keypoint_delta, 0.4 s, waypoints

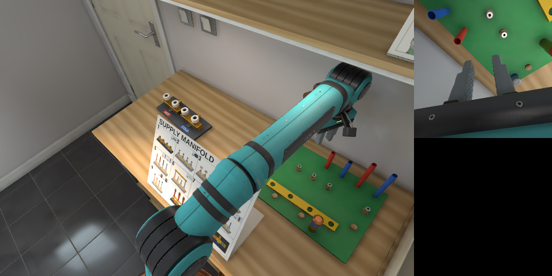R 294 651 480, -1 100 0, -95 0 -30, 27. Base. Camera 833, -10 78 62, 99 13 0

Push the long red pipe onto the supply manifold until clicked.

R631497413500501499500501497 B500500500
